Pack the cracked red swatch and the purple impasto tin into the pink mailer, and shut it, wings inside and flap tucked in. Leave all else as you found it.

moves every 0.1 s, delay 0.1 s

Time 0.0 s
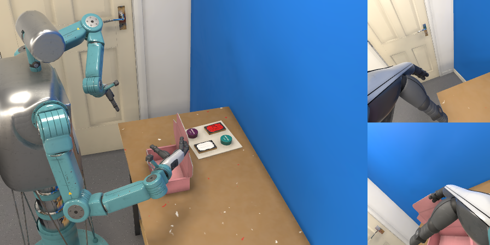C537 R481781595468506595595498532096t515488623i521606624m504606625e405801536 L418798690541590513534498406096t515512623i521394624m504394625e396720718

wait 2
L498502499499500502500
L495506498497499505500
L491509496495498508500
L488512494493497511500
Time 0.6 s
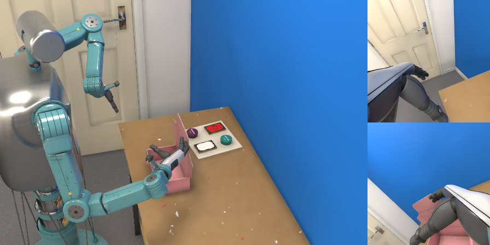C537 R481781595468506595595498532096t515488623i521606624m504606625e405801536 L416800689536592511536497407096t515512623i521394624m504394625e396720718

L485515491490496514500
L482516488487496516500
L479516483484495518500
L477516477481495520500
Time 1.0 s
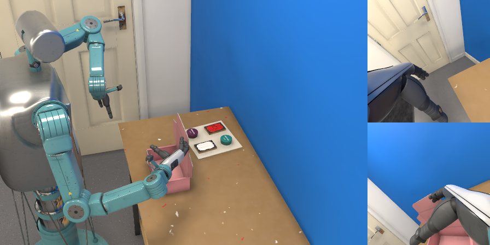C537 R481781595468506595595498532096t515488623i521606624m504606625e405801536 L408806684516599497542491410096t515512623i521394624m504394625e394724721

L477513472477494520500e490514509
L479509467472492519500e487514510
L483504462468490518500e485515511
L489497458465489517500e483517512
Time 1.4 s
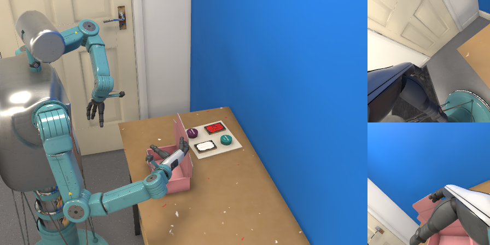C537 R481781595468506595595498532096t515488623i521606624m504606625e405801536 L398811670490592462556474422096t515512623i521394624m504394625e390730725

L498490455462486513500e481518512
L509482456460483509500e479517512
L522475461459479505500e477517512
L537470470459475501500e475518512
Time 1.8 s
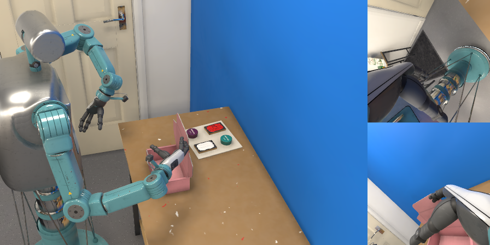C537 R481780595468506595595498532096t515488623i521606624m504606625e405801536 L399804649490555417576451458096t515512623i521394624m504394625e383737729

L551467483460470496500e473518511
L563466500464465492500e471516511
L571468521469461490500e470514510
L575473544474457488500e469513509
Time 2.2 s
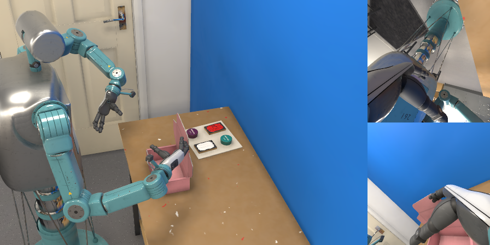C537 R481781595468506595595498532096t515488623i521606624m504606625e405801536 L423788644534503406576440526096t515512623i521394624m504394625e372744734

L575480566480453488500e468511508
L569488586486450491500e468510506
L558495603491448495500e468509505
L544502614493448500500e469508504
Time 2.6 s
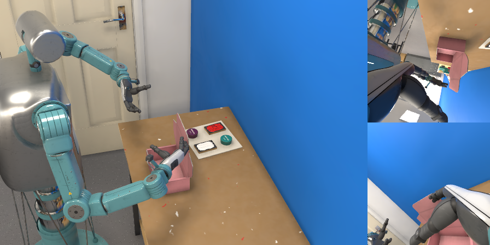C537 R481780595468506595595498532096t515488623i521606624m504606625e405801536 L456779676584474452528445579096t515512623i521394624m504394625e360749737

L529509619492448506500e472508502
L514513618487450512500e474508500
L499517609480453516500e477508499
L487520593473457518500
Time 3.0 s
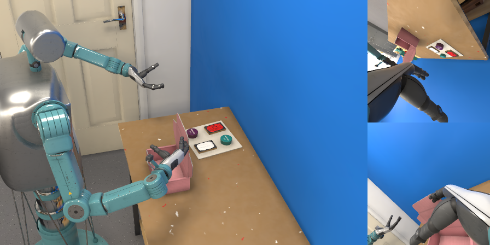C537 R481780595468506595595498532096t515488623i521606624m504606625e405801536 L467784728596484524471458586096t515512623i521394624m504394625e349752738

L479522573469462518500
L474522555466468517500
L471522540466472515500e487506498
L470520529467475513500e487509496
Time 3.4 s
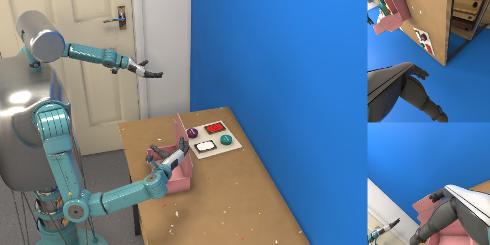C537 R481781595468506595595498532096t515488623i521606624m504606625e405801536 L457795759569529566436483575096t515512623i521394624m504394625e341754737

L468520519468479512500e487508496
L470515512470482510500e489504498
L472512505473485509500e490503498
L475508500475487508500e491502498
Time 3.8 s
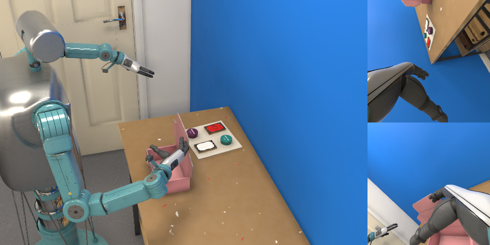C537 R481781595468506595595498532096t515488623i521606624m504606625e405801536 L442804766542568560417501556096t515512623i521394624m504394625e336757736

L478506497478490507500e492502498
L481504496480492506500e494501499
L484501495483494505500e494501499
L487499494487495504500e495499500
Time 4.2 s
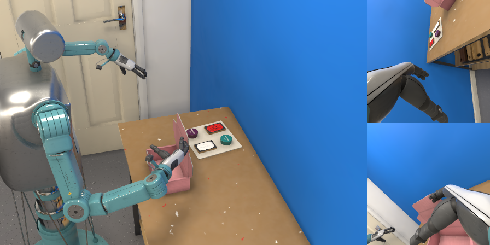C537 R481781595468506595595498532096t515488623i521606624m504606625e405801536 L433807764527588539410509542096t515512623i521394624m504394625e332757735

L490500495490497503500e496500499
L493499497492498502500e498501499
L496500498495499502500
hold
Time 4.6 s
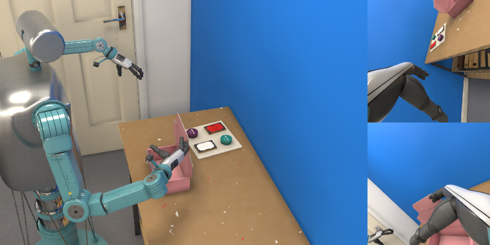C537 R481780595468506595595498532096t515488623i521606624m504606625e405801536 L428807761522594527408511537096t515512623i521394624m504394625e330757735

hold
hold
B500501498
B501502491
B503505480
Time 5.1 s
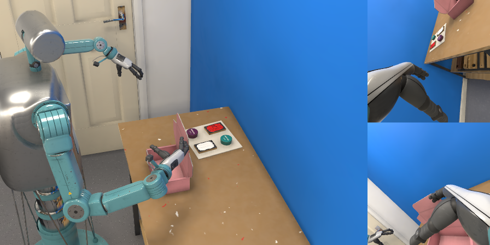C537 R481781595468506595595498532096t515488623i521606624m504606625e405801536 L428807761521594527408510537096t515512623i521394624m504394625e331757735

L500500500 B505508468
B506511457
B507513448
B508514440
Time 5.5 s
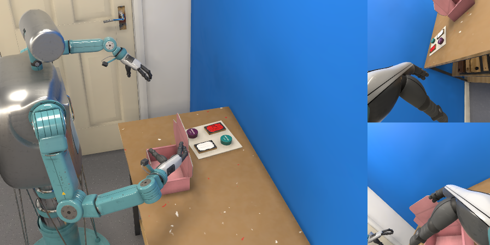C537 R480781587477506597597498523096t515488623i521606624m504606625e399801535 L443807758523594525411510545096t515512623i521394624m504394625e343757741

B510516434
B511517429
B511518425
B511518423
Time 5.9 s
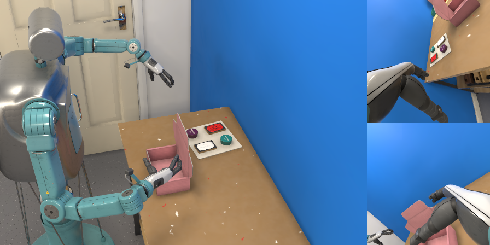C537 R475780570497506600600498503096t515488623i521606624m504606625e385801536 L473807745528594520422510562096t515512623i521394624m504394625e371757748

B511518424
B511518426
B510518428
B510516433
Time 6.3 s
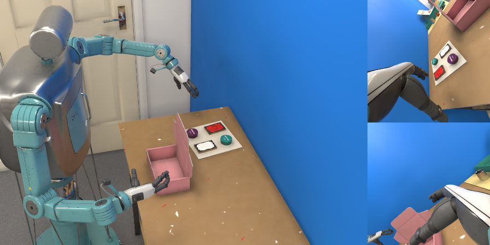C537 R465781552520506598598498480096t515488623i521606624m504606625e370801540 L504807723531594513439510578096t515512623i521394624m504394625e406757750

B509514440
B507513449
B506511458
B505508467
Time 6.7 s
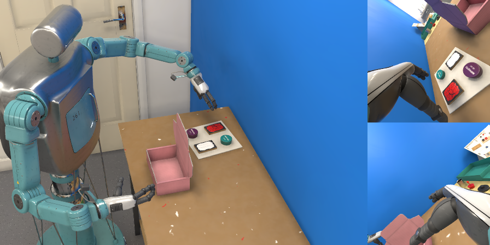C537 R455781540538506592592498462096t515488623i521606624m504606625e358801546 L524807700533594507454510588096t515512623i521394624m504394625e433757745

B503505478
B501502490
hold
hold
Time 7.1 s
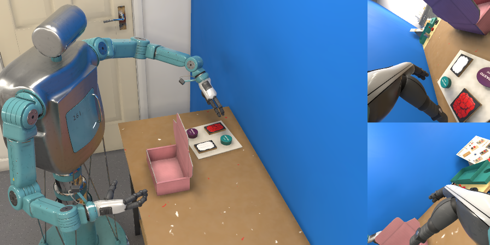C537 R450781536545506589589498455096t515488623i521606624m504606625e354801549 L531807691534594504461510592096t515512623i521394624m504394625e444757742

hold
hold
hold
L500517505499500507500t500497501i500503501m500504500
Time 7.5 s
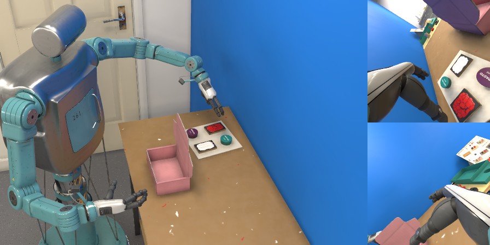C537 R450781536544506589590498456096t515488623i521606624m504606625e354801549 L531807691534594504461510591096t515512623i521394624m504394625e443757742

L501534511498499513500t500493501i500507501m500508500
L502541511498499515500t500488501i500511501m500512500
L502539509499499515500t500494500i500506500m500505500
L502536505499500515500t500495500i500504500m500505500
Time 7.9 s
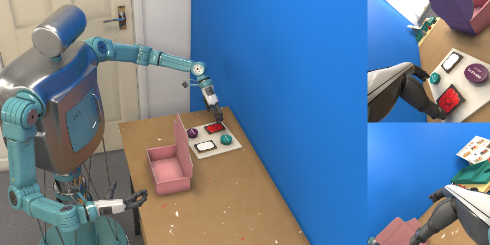C537 R450781536545506589590498456096t515488623i521606624m504606625e354801549 L531821695516599502459505591085t515503625i521404626m504403625e447763736

L502531502498500514500t500496500i500503500
L501519500499500509500t500483501i500511501m500507500
Lt500497500i500501500m500501500
Lt500502500i500499500m500501500
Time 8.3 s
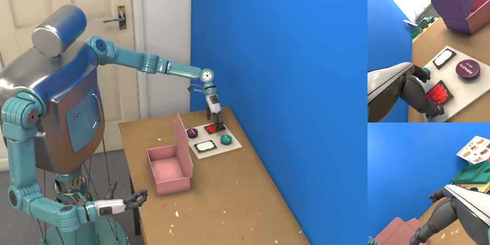C537 R450781536545506589590498456096t515488623i521606624m504606625e354801549 L531831695500600499459501591069t515493625i521411626m504408625e455767724

Lm500499500
L500501501
L501506501
L501512500
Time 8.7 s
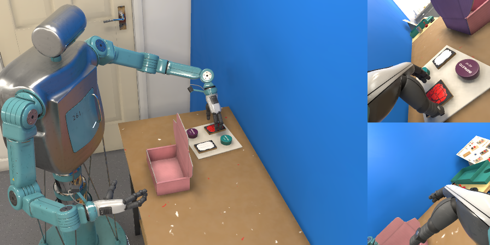C537 R450781536545506589590498456096t515488623i521606624m504606625e354801549 L530832696500600500458500591076t515499625i521407626m504407625e455767724

L501513499
L501512500
L501510500
L500508500
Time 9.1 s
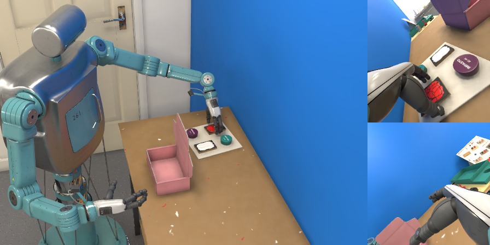C537 R450781536545506589590498456096t515488623i521606624m504606625e354801549 L531837696500600500458500591076t515499625i521407626m504407625e456769721

L500505500
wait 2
Lt500498500i500501500m500503500
Lt500493500i500507500m500508500
Lt500489500i500510500m500512500
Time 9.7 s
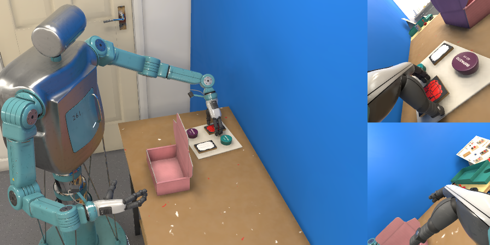C537 R450781536545506589590498456096t515488623i521606624m504606625e354801549 L531838695500600500458500591076t515499625i521408626m504408625e456769719

Lt500489500i500510500m500512500
Lt500490500i500510500m500512500
Lt500490500i500511500m500512500
Lt500501500i500500499m499500500
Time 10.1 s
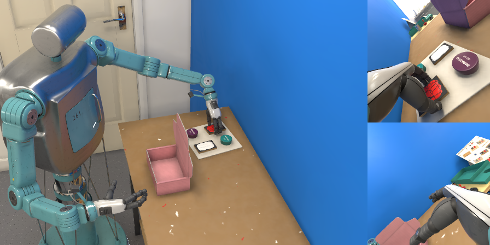C537 R450781536545506589590498456096t515488623i521606624m504606625e354801549 L531838695500600500458500591055t515489625i521418626m504419625e456769719

Lt500494499i500501499m500500499
Lt500486498i500504499m500501499
Lt500483498i500508499m500504499
L500499500m500505499
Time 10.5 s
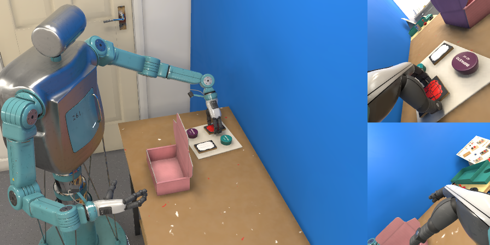C537 R450780536544506589590498456096t515488623i521606624m504606625e354801549 L531838696500600500458500591054t516489624i521419625m504419625e456769719

L500491500500500498500t501484498i500512499m500508499
L501480501501500496500
L502470501501500493500
L502464501501500489500
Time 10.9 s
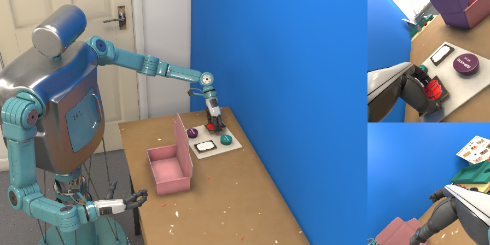C537 R450781536544506589590498456096t515488623i521606624m504606625e354801549 L531835696503600501458501591053t515488624i521420625m504420625e454769723

L502460502501500486500
L502461502501500486500e484482528
L501475501501500491500
hold
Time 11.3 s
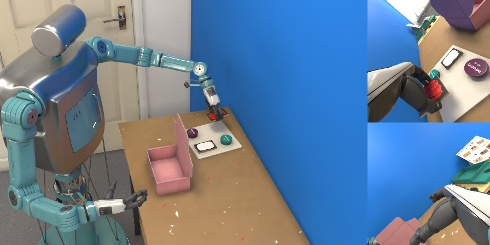C537 R450780536544506589590498456096t515488623i521606624m504606625e354801549 L533818697521598503459506591053t515488624i521420625m504420625e447763735

L501500499
hold
R500500500499499500500t500501500 L499498497
R500500499494497498500t500505501i500497501m500498500 L493488483500501501500
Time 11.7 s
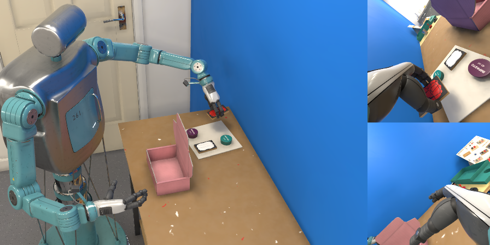C537 R450781536545506589590498456096t515488623i521606624m504606625e354801549 L533816697524597503459507591053t515488624i521420625m504420625e446762737

R500501497488494495500t500502501i500498501 L487477468500501502500
R500502496485492494500m500498500 L483472459
R501502496484491495500t500500501i500498500m500497500 L483471458499500502500
R501501497485491495500m500498500 L483471458499500503500
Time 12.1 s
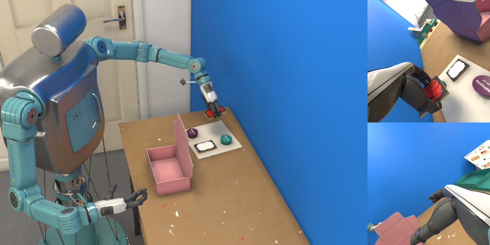C537 R450781535538517591592487464096t515491624i521603625m504605625e357799544 L528808685522597503460506591053t515488624i521420625m504420625e447759738

R501501497485491494500t500502501m500498500 L483472459
R500502497485492494500t500505501i500501499m500498500 L483472458499500502500
R500501497484492495500t500512503i500497501m500496501 L483471458499501503500
R500501497484492495500t500502500i500502499m500498500 L483471459500501503500
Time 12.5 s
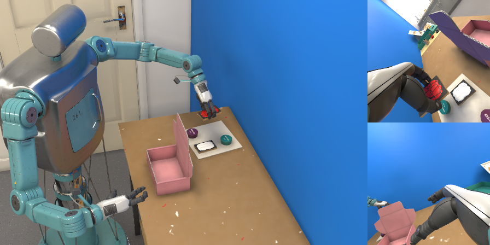C537 R450783534528534590594472481092t515492624i521597627m504602625e361796537 L521796667519598503459506591053t515488624i521420625m504420625e450759735

R500501497485492495500t500508502i501500500m500497500 L484472459500500502500
R500502498485491494500t500494498i500507498m500499499 L484472459499500502500
R500502498485491494500t500498499i500504498m500498500 L483471459499501503500
R500502498485492495500i500504498 L483471458
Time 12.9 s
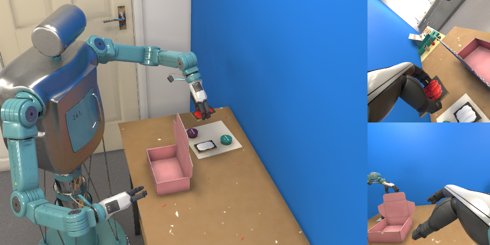C537 R449784533521552582593462500083t515499626i521595627m504599625e364793532 L514784649516599502460505591053t515488624i521420625m504420625e458760726

R500501498485492495500t500501499i500502499m500497500 L483472458499500502500
R500501498485492495500m500498500 L481474460499500502500
R500501498485492494500t500502500i500504498m500497500 L478476462500501502500
R500502498484491494500t500503500i500506498 L472482466500501502500
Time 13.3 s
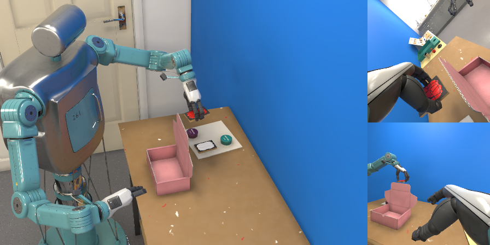C537 R449785531516568571588457520083t515498625i521595627m504596625e367789527 L506772632513599501460504591053t515488624i521420625m504420625e467758712

R500502498484491494500t500514501i500499500m500495500 L465489469499500503500
R499502499485492495500t500502500i500504498m500498500 L458495473
R499502499485492495500t500500499i500498498m500498500 L455499476500500502500
R499502499485492495500t500496499i501499498 L458506479500501503500
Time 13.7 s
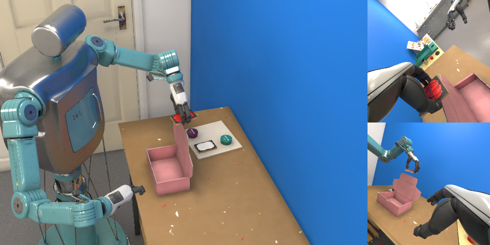C537 R449787530515582556581457541071t515506625i521593628m504592625e368786524 L491766618510600501460503592053t515488624i521420625m504420625e471758700

R500502499485492494500t500499500m500498500 L465513482
R500502499485491494500t500507501i500504500m500497500 L476525488499500502500
R499502499485491495500t500517500i500498501m500493500 L486536493499500503500
R499502499485492495500t500501500i500498499m500499500 L494545497
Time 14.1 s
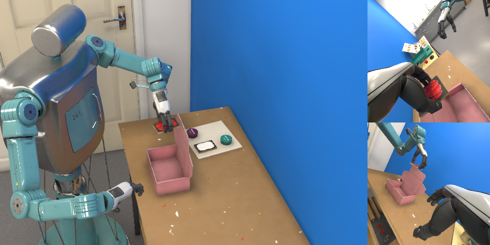C537 R449788529516591538571463560073t515503625i521593626m504591625e369784521 L476772611507600501460502592053t515488624i521420625m504420625e470763694

R499503499485492494500t500497499m500499500 L499549499500501502500
R499503499485491494500i500497499 L500550500500501502500
R499503499485491495500t500499500i500500499m500498500 L500551500500500502500
R499503499485492495500i500499500m500499500 L500551500500500502500
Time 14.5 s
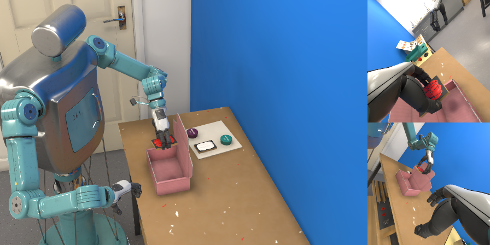C537 R449790528520596519559473576068t515506624i521590625m504588625e369782520 L474792610503600500461501592053t515488624i521420625m504420625e463772699

R498503499485492494500t500507500i500496500m500498500 L501550501499500502500
R498503499485492494500t500502500i500496500m500498500 L503547501
R499503499486492495500t500508500i500493501m500497500 L504546501
R499502499491495497500t500498500i500499500m500499500 L504542501500500500500
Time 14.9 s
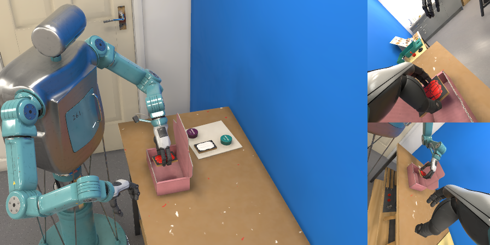C537 R448791526527596500548487587061t515510624i521586625m504586625e367781518 L475814610500600500461500592053t515488624i521420625m504420625e456780703

R500501500 L503539501e493508502
L502534500
L501529501t501483498i499510499m501507498
L500523500
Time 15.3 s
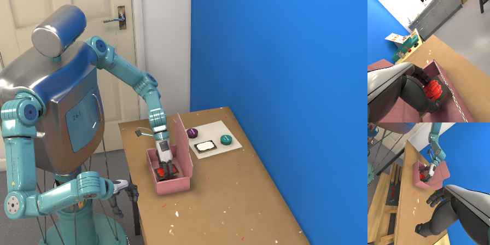C537 R448792526530595493543493590061t515509625i521585625m504585625e366781517 L476831610500600500461500592053t515488624i521420625m504420625e452784703

L500518500t501487499i499508499m500506499
L500510500t500496500i500503500m500502500
L500503500t500501500i501500500m499499500
Lt500501500i501499500m500498500
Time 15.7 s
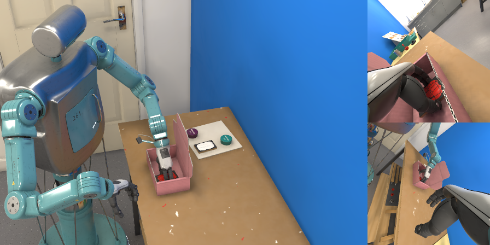C537 R448791526530595493544493590062t515508624i521585625m504585625e366781517 L476839610500600500461500592054t516489624i521420625m504420625e450786703

Lt500501500i500498500m500498500
Lt500502500i500497500m500497500
Lt500505500i500493500m500494500
Lt500507500i500492500m500492500
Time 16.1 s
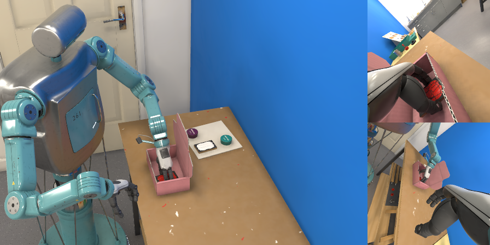C537 R448791526530595493544493590062t515508624i521585625m504585625e366781517 L476839610500600500461500592058t515491624i522418625m504418625e449786703

Lt500505500
hold
hold
hold
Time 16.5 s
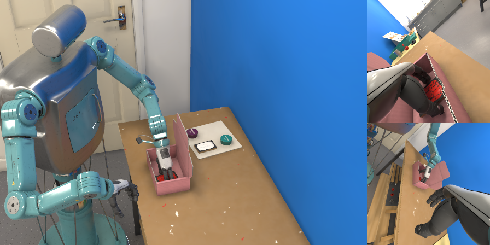C537 R448791526530595493544493590062t515508624i521585625m504585625e366781517 L476839610500600500461500592072t515497624i522410625m504410625e450786703

hold
L500487500
L500473500
L499465501
L497464503
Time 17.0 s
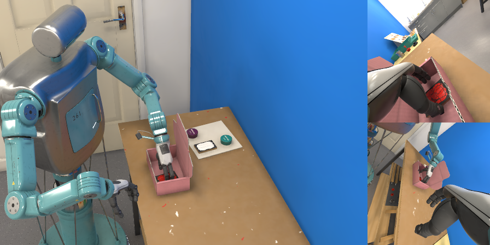C537 R448791526530595493544492590062t515508624i521585625m504585625e366781517 L476831610500600500461500592072t515497624i522410625m504410625e451785703

L496464509501501498500
L495467518501502497500
L496472528501503495500
L495477535502503494500
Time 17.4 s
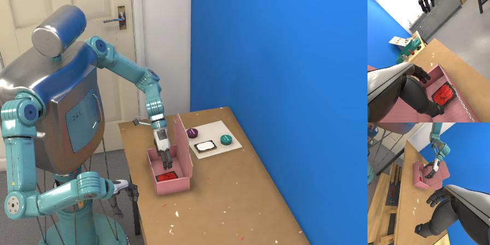C537 R448791526530595493544492590062t515508624i521585625m504585625e366781517 L475816616504600500463501593072t515497624i522410625m504410625e454780708

L494479540503504493500
L494481538503504493500
L496489524
L499496508
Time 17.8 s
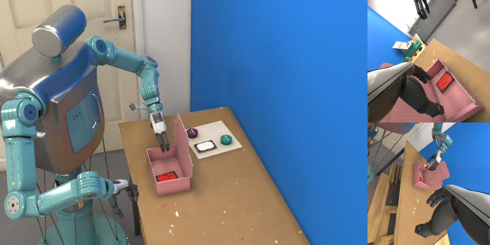C537 R448791526530595494543492590062t515508624i521585625m504585625e366781517 L473808632515599503468502595072t515497624i522410625m504410625e452772723

hold
hold
B500499501
B500497507
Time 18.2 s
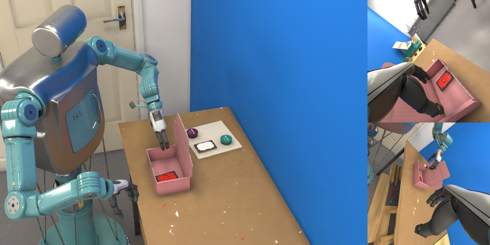C537 R448791526530595493544492590062t515508624i521585625m504585625e366781517 L473807632514599503468501595072t515497624i522410625m504410625e452770725

B500491518
B501485531
B501479543
B502473554
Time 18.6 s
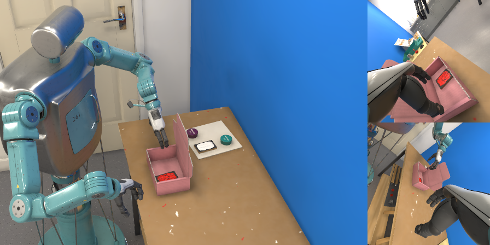C537 R454791527530595495537493593062t515508624i521585625m504585625e371781514 L471807635514599504461501592072t515497624i522410625m504410625e446770726

B503469562
B503467568
B503465573
B503464575
